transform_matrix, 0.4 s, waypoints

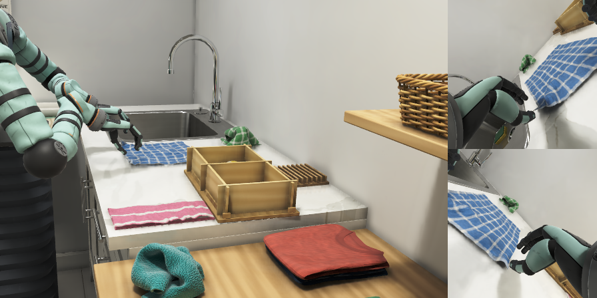R 381 -78 53, 35 0 -94, 94 0 35, 24, tips 12 21 104, 18 58 105, 3 58 105. L 380 130 53, 35 0 -94, -94 0 -35, 24, tips 13 -21 104, 18 -57 106, 4 -58 105. Base. Camera 167 -1450 443, 33 90 -27, 94 -34 3
right matrix: 0.000 0.935 0.354 0.381 1.000 -0.001 0.004 -0.078 0.004 0.354 -0.935 0.053; gripper: 0.024; thumb: 0.012 0.021 0.104; index: 0.018 0.058 0.105; middle: 0.003 0.058 0.105
left matrix: -0.002 -0.936 0.353 0.380 -1.000 0.003 0.004 0.130 -0.005 -0.353 -0.936 0.053; gripper: 0.024; thumb: 0.013 -0.021 0.104; index: 0.018 -0.057 0.106; middle: 0.004 -0.058 0.105
base: 0.000 0.000 0.000

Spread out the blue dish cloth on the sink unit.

right matrix: 0.002 0.977 0.213 0.396 1.000 -0.003 0.003 -0.079 0.003 0.213 -0.977 0.093; middle: 0.004 0.059 0.105
left matrix: 0.004 -0.978 0.208 0.395 -1.000 -0.003 0.004 0.130 -0.003 -0.208 -0.978 0.094
